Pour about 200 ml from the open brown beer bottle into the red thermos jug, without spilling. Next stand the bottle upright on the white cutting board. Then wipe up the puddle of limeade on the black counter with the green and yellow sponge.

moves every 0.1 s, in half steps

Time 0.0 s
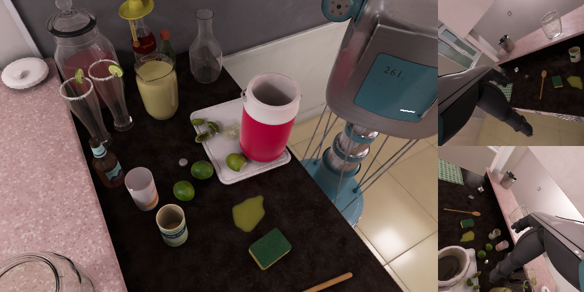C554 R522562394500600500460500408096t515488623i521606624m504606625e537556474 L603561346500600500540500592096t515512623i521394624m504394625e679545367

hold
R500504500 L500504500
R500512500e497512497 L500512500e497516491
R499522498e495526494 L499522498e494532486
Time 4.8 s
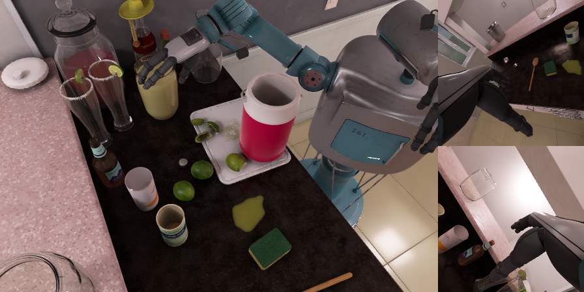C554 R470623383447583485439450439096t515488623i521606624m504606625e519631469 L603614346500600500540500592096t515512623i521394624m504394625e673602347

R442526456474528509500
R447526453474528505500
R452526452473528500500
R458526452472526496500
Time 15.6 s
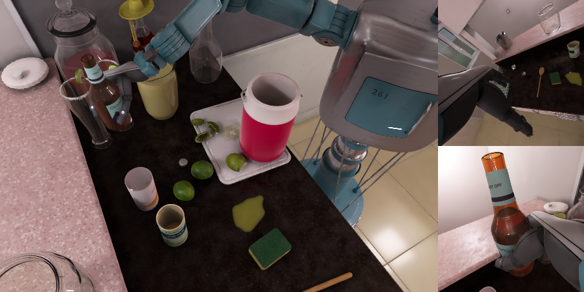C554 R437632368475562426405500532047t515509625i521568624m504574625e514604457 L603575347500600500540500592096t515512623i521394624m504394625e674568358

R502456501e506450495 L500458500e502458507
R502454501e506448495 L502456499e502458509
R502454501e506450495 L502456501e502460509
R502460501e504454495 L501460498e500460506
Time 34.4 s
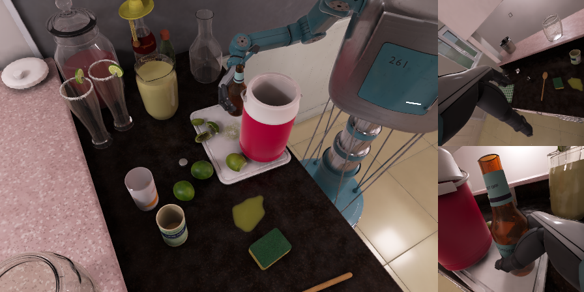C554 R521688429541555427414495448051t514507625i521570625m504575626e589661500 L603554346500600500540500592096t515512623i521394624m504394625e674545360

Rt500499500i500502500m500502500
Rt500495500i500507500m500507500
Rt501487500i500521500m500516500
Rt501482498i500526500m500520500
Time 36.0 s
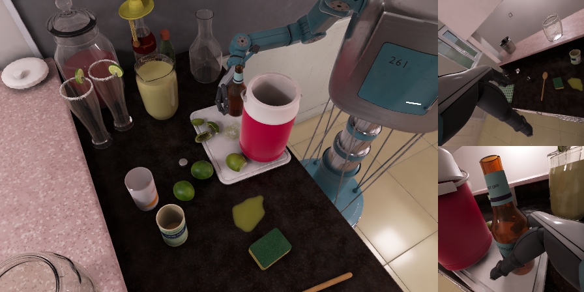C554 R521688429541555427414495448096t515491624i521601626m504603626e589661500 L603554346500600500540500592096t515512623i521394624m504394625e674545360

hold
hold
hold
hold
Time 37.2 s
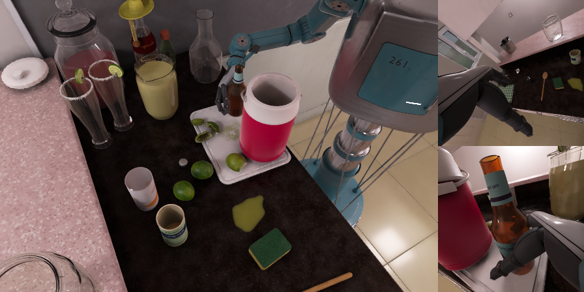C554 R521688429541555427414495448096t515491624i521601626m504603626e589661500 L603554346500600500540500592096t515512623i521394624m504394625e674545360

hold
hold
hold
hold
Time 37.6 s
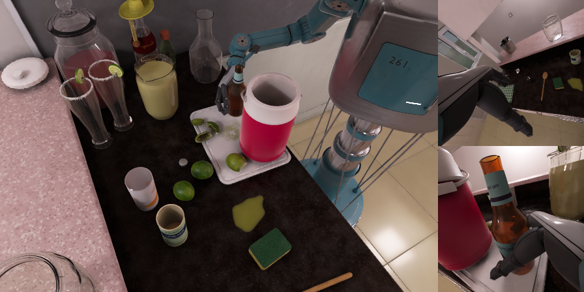C554 R521688429541555427414495448096t515491624i521601626m504603626e589661500 L603554346500600500540500592096t515512623i521394624m504394625e674545360

hold
hold
hold
hold
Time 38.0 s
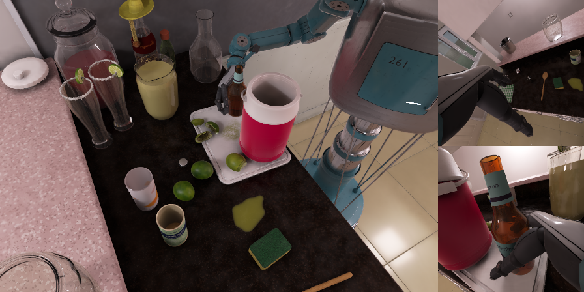C554 R521688429541555427414495448096t515491624i521601626m504603626e589661500 L603554346500600500540500592096t515512623i521394624m504394625e674545360

hold
hold
hold
hold
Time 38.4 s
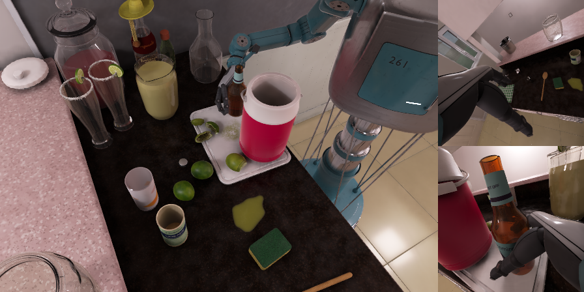C554 R521688429541555427414495448096t515491624i521601626m504603626e589661500 L603554346500600500540500592096t515512623i521394624m504394625e674545360

hold
hold
hold
hold
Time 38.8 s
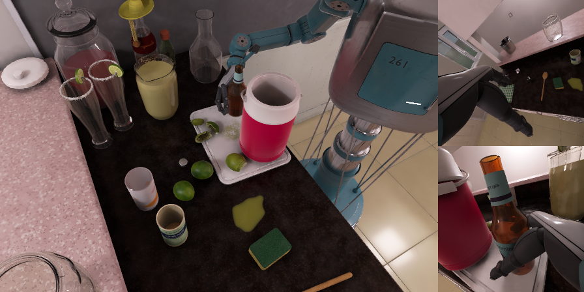C554 R521688429541555427414495448096t515491624i521601626m504603626e589661500 L603554346500600500540500592096t515512623i521394624m504394625e674545360

hold
hold
hold
hold
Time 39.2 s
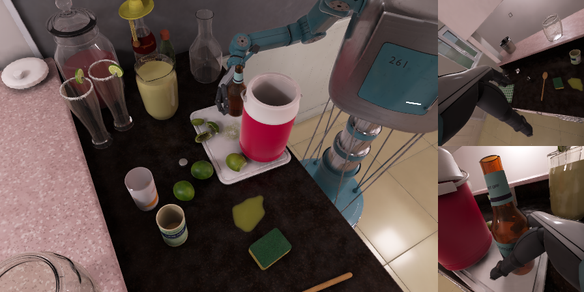C554 R521688429541555427414495448096t515491624i521601626m504603626e589661500 L603554346500600500540500592096t515512623i521394624m504394625e674545360

hold
hold
hold
R497494503
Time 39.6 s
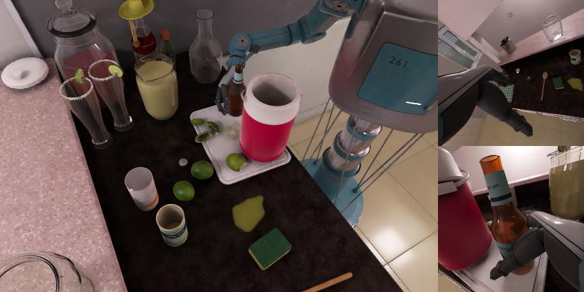C554 R521688429541555427414495448096t515491624i521601626m504603626e589661500 L603554346500600500540500592096t515512623i521394624m504394625e674545360

R495486509
R492478512
R492472512
R492458514
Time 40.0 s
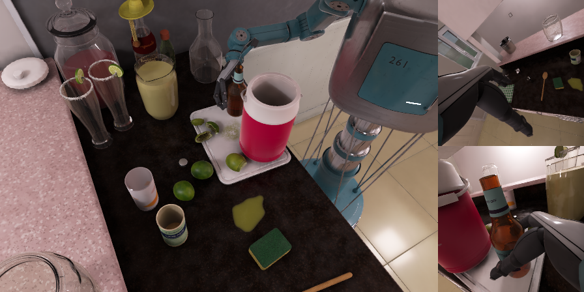C554 R519683431541555427414495448096t515491624i521601626m504603626e588659502 L603554346500600500540500592096t515512623i521394624m504394625e674545360

R490444518
R488426519
R489410517498500499500
R491398516
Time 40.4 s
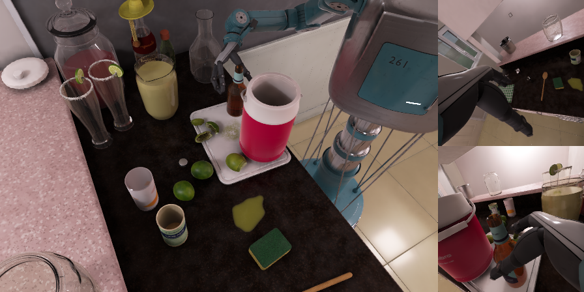C554 R517669435541555427414495449096t515491624i521601626m504603626e585654507 L603554346500600500540500592096t515512623i521394624m504394625e674545360

R492392512
R494398505497500503500
R498410499493502508500
R498436491490504520500
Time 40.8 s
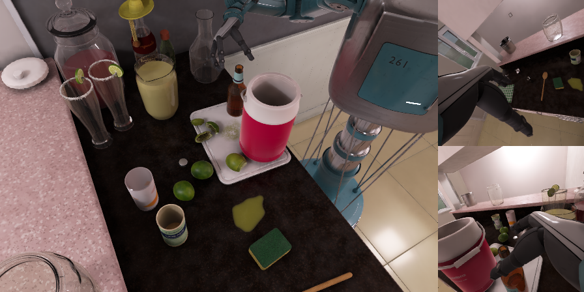C554 R516646436537555425414490450096t515491624i521601626m504603626e580649512 L603554346500600500540500592096t515512623i521394624m504394625e674545360

R498458485485504529500
R499468481481504534500
R501470477481504536500
R502470473483504537500
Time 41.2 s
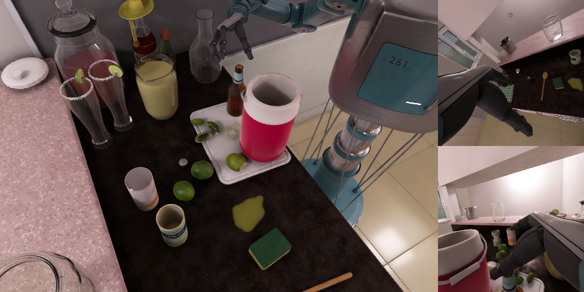C554 R515639431521553418419463455096t515491624i521601626m504603626e583655507 L603554346500600500540500592096t515512623i521394624m504394625e674545360

R501470467483502535500
R503468463483500535500
R505468462483498535500
R507466456483498535500
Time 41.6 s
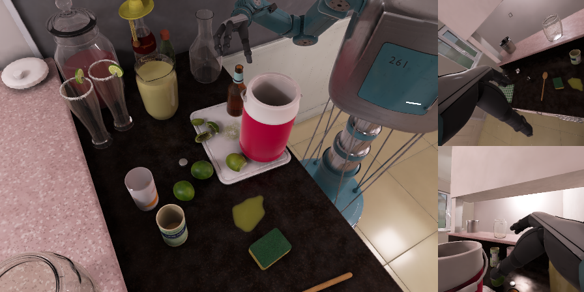C554 R516632423509547412431439461096t515491624i521601626m504603626e584662498 L603554346500600500540500592096t515512623i521394624m504394625e674545360

R509464450483498535500
R512464445485496535500
R513464441485496537500
R515464436485496537500
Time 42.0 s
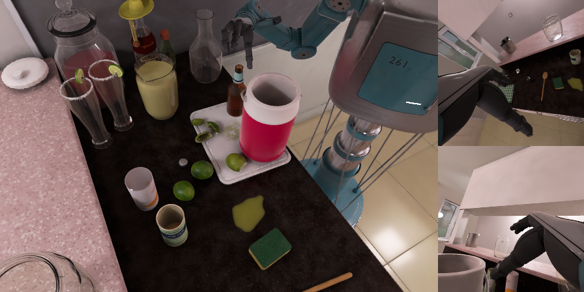C554 R518624411500538407451419467096t515491624i521601626m504603626e581668488 L603554346500600500540500592096t515512623i521394624m504394625e674545360

R519462430487494536500
R522462425489494536500e465514456
R526462420491494537500e457502477
R532462414493496538500e455500476
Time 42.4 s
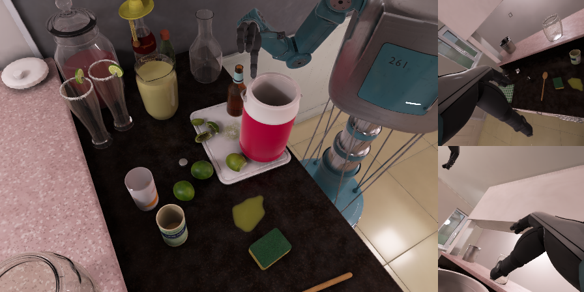C554 R522617397495531405473408472096t515491624i521601626m504603626e574671479 L603554346500600500540500592096t515512623i521394624m504394625e674545361

R538464409495498538500
R543468406497500539500
R546472403501502538500
R550478404504506537500e469504428
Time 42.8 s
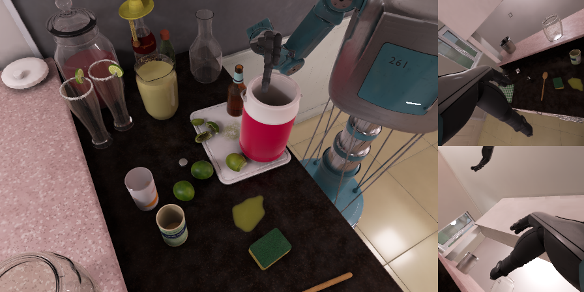C554 R531609375486527405502404473096t515491624i521601626m504603626e565672468 L603554346500600500540500592096t515512623i521394624m504394625e674545361

R553484407506510537500e487506417
R555496414511514534500e509508415
R555504422513518533500
R550514431516520530500e527506437
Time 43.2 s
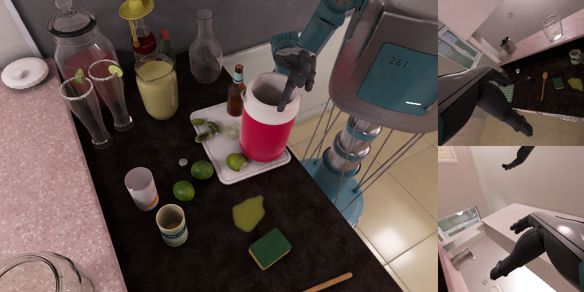C554 R542609358469528409523409465096t515491624i521601626m504603626e566673451 L603554346500600500540500592096t515512623i521394624m504394625e674545361

R546524438517520526500e522502454
R539534445520520525500e518502468
R536540450522522523500e517502472
R531546453525522522500e513500477
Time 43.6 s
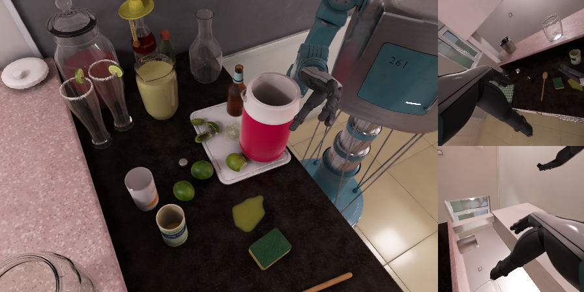C554 R549616347451533420531421448096t515491624i521601626m504603626e570674443 L603554346500600500540500592096t515512623i521394624m504394625e674545361

R524554455527520521500e508498479
R517562457530518517500e497496480
R513566458531518515500e484492478
R506568458534516512500e470488474
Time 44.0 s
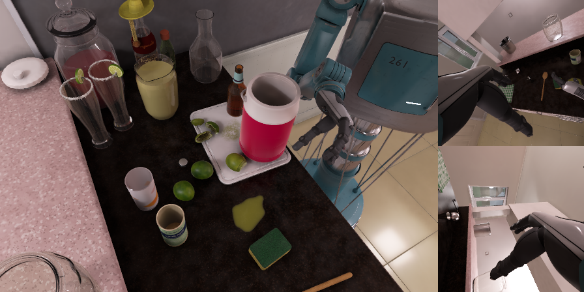C554 R552629338436542436532438428096t515491624i521601626m504603626e570673439 L603554346500600500540500592096t515512623i521394624m504394625e674545360

R501572456535512508500t500503501i500501500m500498500e463482470
R494574457538508507500m500500499e465478464
R490574455538506505500t500511502i500496501m500498500e462474459
R487572454539504503500t500501500i500498500m500498500e469474455
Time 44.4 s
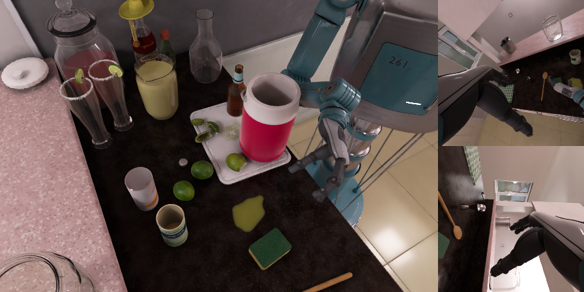C554 R551645329430554453529461413088t515498626i521599626m504601625e563669432 L603554346500600500540500592096t515512623i521394624m504394625e674545360

R485572454540502499500t500504501i500497501m500497500e483474453
R483570453539500497500t500496499i500501499m500499500e490474451
R481568453537498496500t500502500i500499500m500499500e490472451
R482562455534496498500t500509501i499494501m500497500e476466455
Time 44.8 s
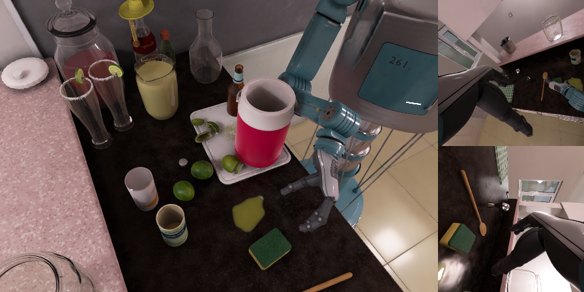C554 R548659321430564467529483406086t515497625i521597627m504599625e560663422 L603554346500600500540500592096t515512623i521394624m504394625e674545360

R482554461530496498500t500515502i500493501m500495501e472464460
R483542472522496496500t500511501i500497500m500496500
R488532478516496496500t500490498i500510497m500503500
R495518488509498498500i500515496
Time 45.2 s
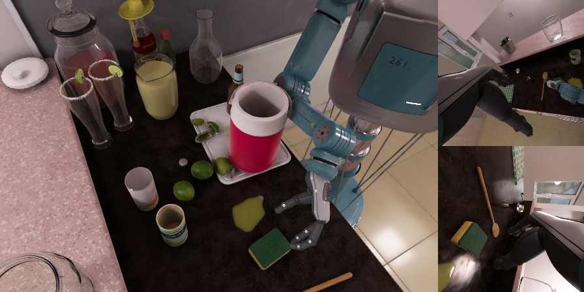C554 R544668315432570477531499405070t515507627i521588629m504596626e556657415 L603554346500600500540500592096t515512623i521394624m504394625e674545360

R499506496t500487498
hold
Ri501506498
hold
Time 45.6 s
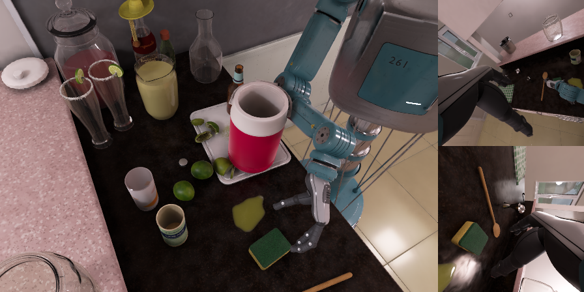C554 R544669315432570478531501405089t515494625i521597627m504600626e557657414 L603554346500600500540500592096t515512623i521394624m504394625e674545361

hold
hold
hold
hold
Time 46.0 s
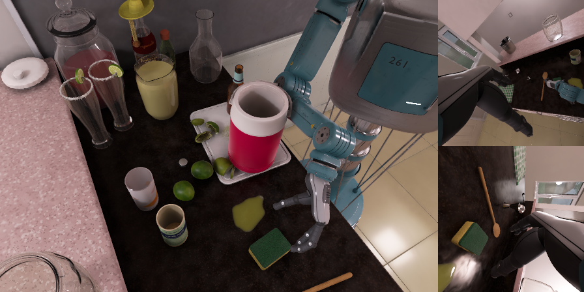C554 R544669315432570478531501405090t515494625i521597627m504600626e557657414 L603554346500600500540500592096t515512623i521394624m504394625e674545360

hold
hold
hold
hold
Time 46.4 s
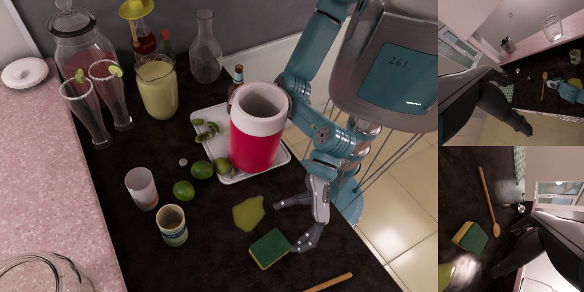C554 R544669315432570478531501405090t515494625i521597627m504600626e557657414 L603554346500600500540500592096t515512623i521394624m504394625e674545360

hold
hold
hold
hold
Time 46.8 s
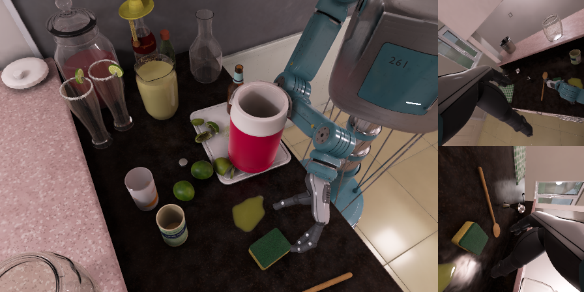C554 R544669315432570478531501405090t515494625i521597627m504600626e557657414 L603554346500600500540500592096t515512623i521394624m504394625e674545360

hold
hold
hold
hold
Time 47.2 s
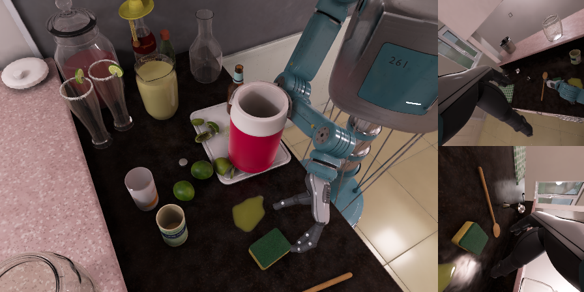C554 R544669315432570478531501405090t515494625i521597627m504600626e557657414 L603554346500600500540500592096t515512623i521394624m504394625e674545360

hold
hold
hold
hold
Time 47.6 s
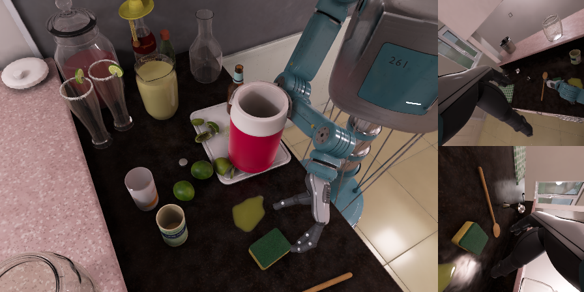C554 R544669315432570478531501405090t515494625i521597627m504600626e557657414 L603554346500600500540500592096t515512623i521394624m504394625e674545360

hold
hold
hold
hold
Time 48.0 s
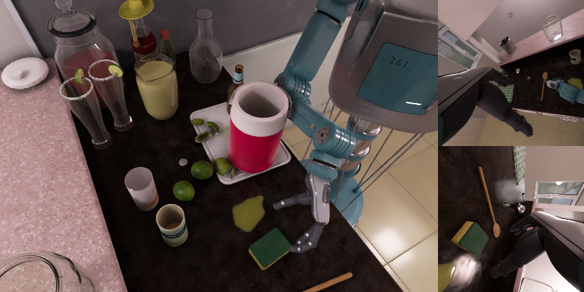C554 R544669315432570478531501405090t515494625i521597627m504600626e557657414 L603554346500600500540500592096t515512623i521394624m504394625e674545360

hold
hold
hold
hold
